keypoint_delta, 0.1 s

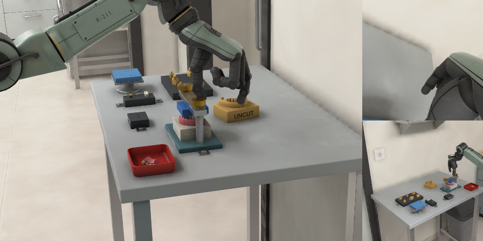R 68 381 1193, 0 100 -1, 98 0 -19, 41, tips 26 13 149, 20 96 150, 8 52 89, -13 49 79. Camera 495, -1 34 94, 100 4 0

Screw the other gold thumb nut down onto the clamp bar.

R501501483510501499494500502t493509499i500500500m500501499r500500499
